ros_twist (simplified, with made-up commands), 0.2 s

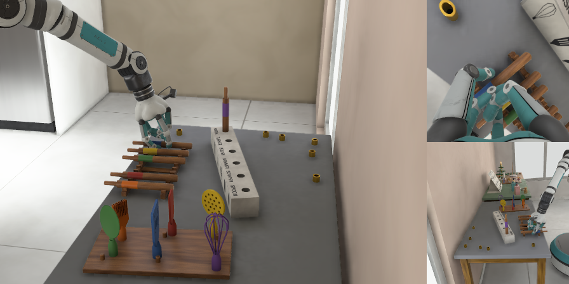R 542 579 31, 34 3 -94, 9 -100 0, 37, tips 0 -23 146, -20 7 93, 17 23 147, -16 23 147, 13 4 121. Base. Camera 1021 -783 669, -21 89 -41, 97 23 0

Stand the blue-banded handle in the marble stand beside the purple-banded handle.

twist: {linear: {x: -0.001, y: 0.000, z: -0.017}, angular: {x: 0.00, y: 0.00, z: 0.00}}
gripper: {position: 0.038}
thumb: {thumb_x: 0.000, thumb_y: 0.000, thumb_z: 0.000}
index: {index_x: 0.000, index_y: 0.000, index_z: 0.000}
middle: {middle_x: 0.000, middle_y: 0.000, middle_z: 0.000}
ring: {ring_x: 0.000, ring_y: 0.000, ring_z: 0.000}
little: {little_x: 0.000, little_y: 0.000, little_z: 0.000}
cmd_vel: {linear: {x: 0.000, y: 0.000}, angular: {z: 0.00}}
